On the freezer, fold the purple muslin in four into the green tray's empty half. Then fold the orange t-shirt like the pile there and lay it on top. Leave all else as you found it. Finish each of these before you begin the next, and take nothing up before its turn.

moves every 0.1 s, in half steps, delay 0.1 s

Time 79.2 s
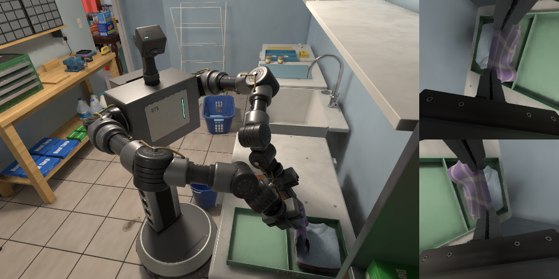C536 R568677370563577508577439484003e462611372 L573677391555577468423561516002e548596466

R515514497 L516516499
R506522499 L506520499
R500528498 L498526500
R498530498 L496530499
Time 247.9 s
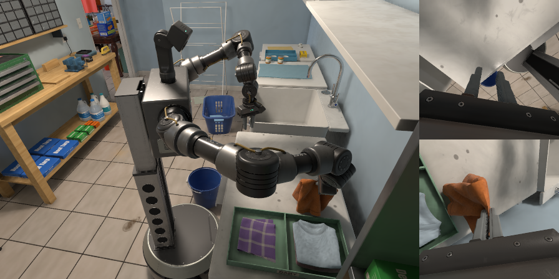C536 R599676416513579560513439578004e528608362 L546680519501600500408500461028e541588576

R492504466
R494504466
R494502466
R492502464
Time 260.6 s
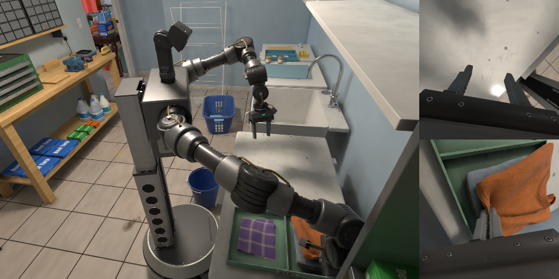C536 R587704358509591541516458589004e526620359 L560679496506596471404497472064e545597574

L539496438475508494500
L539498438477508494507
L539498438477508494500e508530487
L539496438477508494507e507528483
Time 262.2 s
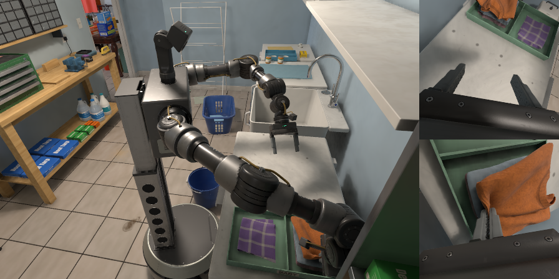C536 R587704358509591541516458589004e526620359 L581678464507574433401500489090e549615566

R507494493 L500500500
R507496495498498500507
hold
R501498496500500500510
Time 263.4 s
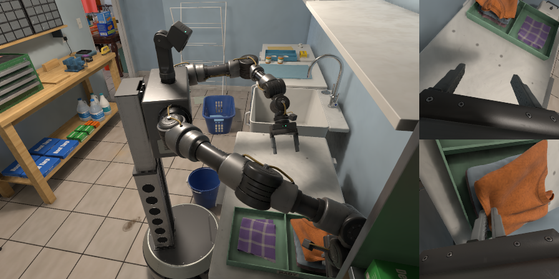C536 R588703356508591541515458590012e529620362 L581678463507574433401500489090e549615566

hold
R498500500500500500505
hold
R498498500500500500505
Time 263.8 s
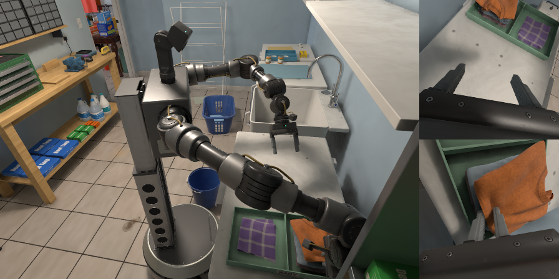C536 R588703356508591541515458590017e530620362 L581678463507574433401500489090e549615566

R500498500
R500498498498500500500
R499498492494500501500
R497498485487500502503
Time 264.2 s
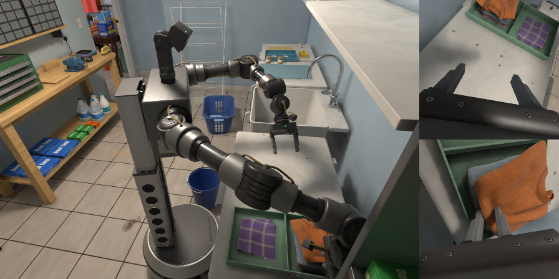C536 R588703355508591540515459590022e529620362 L581678463507574433401500489090e549615566

R495496481485500503500
R496494479485500503500
R497488485485500503500
R498482489483500503504
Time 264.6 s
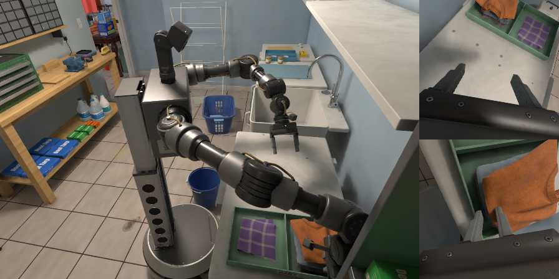C536 R587702352506595531515468594025e530618362 L581678463507574433401500489090e549615566

R497470493483500503500
R497460493485500503500
R499456496485500503500
R498456500485500503510
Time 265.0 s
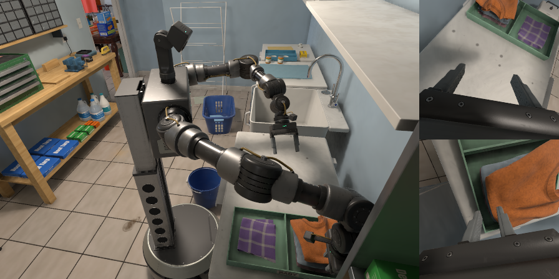C536 R587696350504598521516479596029e528613362 L581678463507574433401500489090e549615566

R499456506485500503500
R498456512487500502507
R498454522489500502500
R497454530489500502507
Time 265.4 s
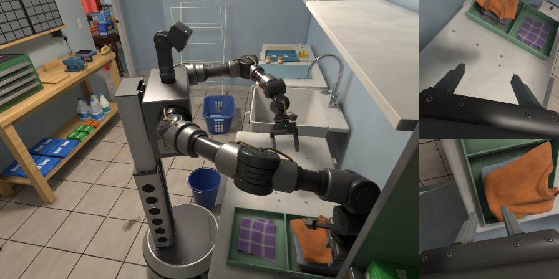C536 R587687351503599512516488598046e527607362 L581678463507574433401500489090e549615566

R499452540489500502500
R498452546487500502507
R499450553487500504500
R499452555489500504500e504454521
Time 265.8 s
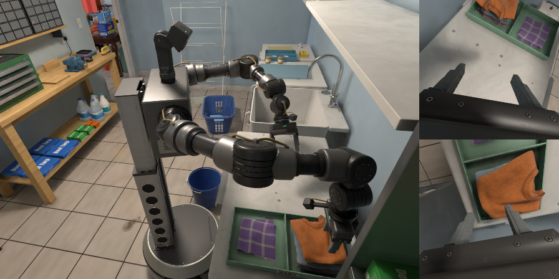C536 R586678359501600504517496599060e526601362 L581678463507574433401500489090e549615566

R499466538
hold
R498500502500500500500
R498502498
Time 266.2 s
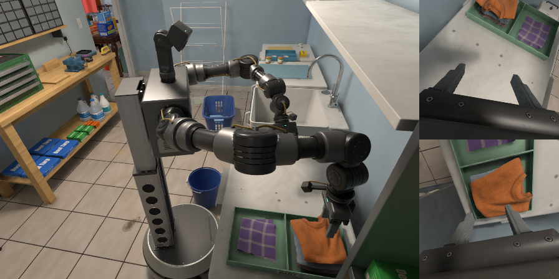C536 R586672366500600500517500599060e526595365 L581678464507574433401500489090e549615566

hold
hold
hold
hold
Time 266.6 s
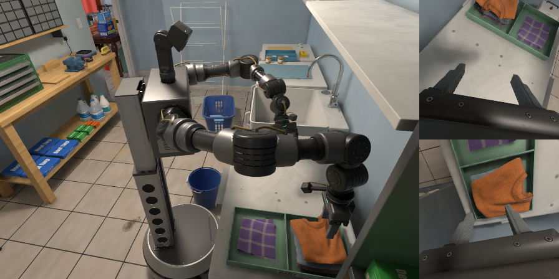C536 R586672365500600500517500599060e526595365 L581678463507574433401500489090e549615566

R500500502
hold
hold
hold
R508516514500500500496
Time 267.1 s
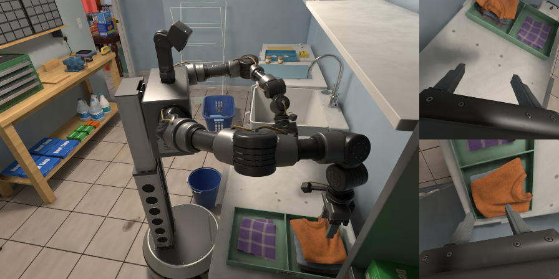C536 R586672366500600500517500599060e526595365 L581678463507574433401500489090e549615566

R516534527500500500492
R520544534
R520546536500500500496
R518546536
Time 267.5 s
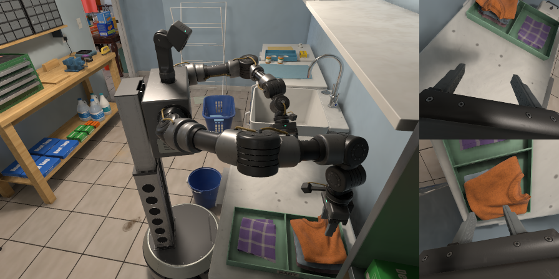C536 R589678370500600500517500599052e529597366 L581678463507574433401500489090e549615566

R516544535500500500497
R518542536
R517540531
R513528521
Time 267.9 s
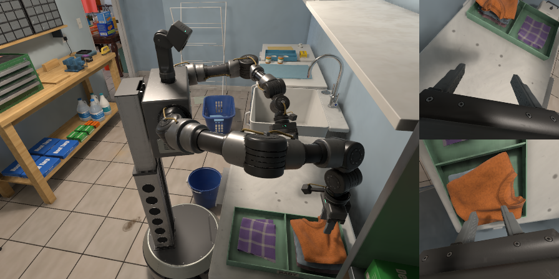C536 R592687377499600499517501599045e534602370 L581678463507574433401500489090e549615566

hold
R500500502
hold
hold
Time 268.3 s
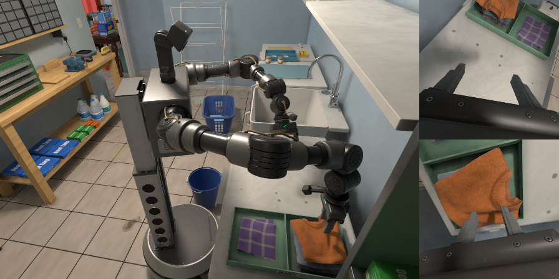C536 R594690379500600500517501599045e536603371 L581678463507574433401500489090e549615566

hold
hold
R500500498
hold
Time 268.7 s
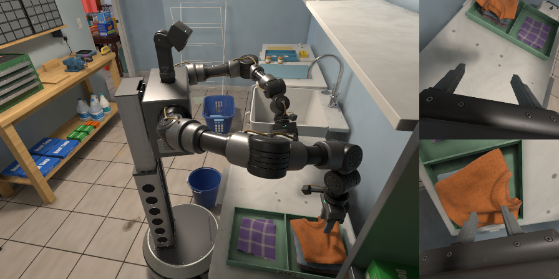C536 R594690379500600500517500599045e536603371 L581678463507574433401500489090e549615566

hold
hold
R500500500
R500504500
R500510500
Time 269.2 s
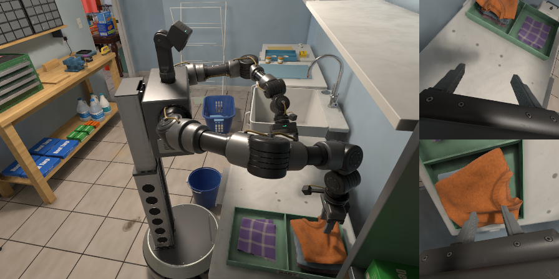C536 R594690379500600500517500599045e536603371 L581678463507574433401500489090e549615566

R500512500
R500512500
R502512500
R502512500
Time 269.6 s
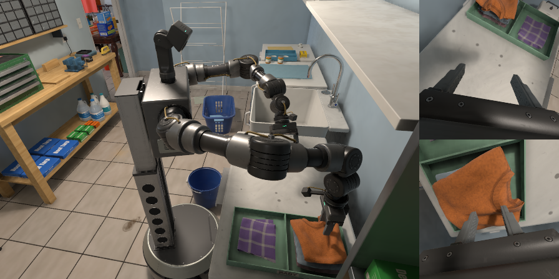C536 R594693379500600500517500599045e536605371 L581678463507574433401500489090e549615566

R502512500
R500512500
R500512500
R500512500
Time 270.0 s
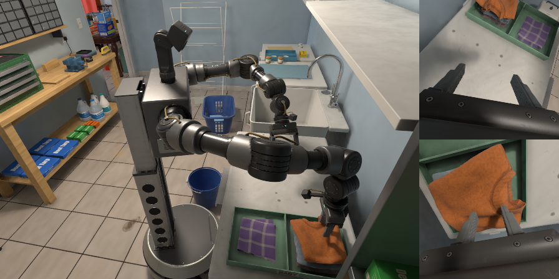C536 R594695379500600500517500599045e537606371 L581678463507574433401500489090e549615566

R502512500
R502512500502500498500
R502512500
R500512500
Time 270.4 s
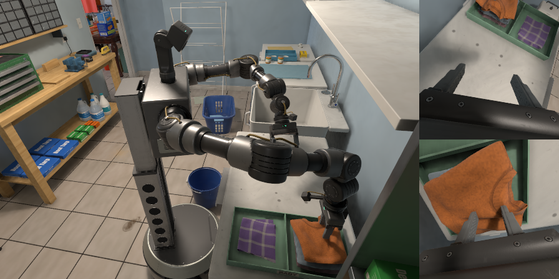C536 R595697379500600500517500599045e537608371 L581678463507574433401500489090e549615566

R502510500
R502510500
R504510501
R504512501
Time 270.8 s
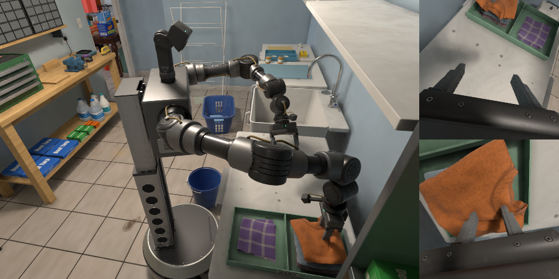C536 R595700379500600501517499599045e537609371 L581678463507574433401500489090e549615566

R504512499
R504512499
R504512499
R504512501
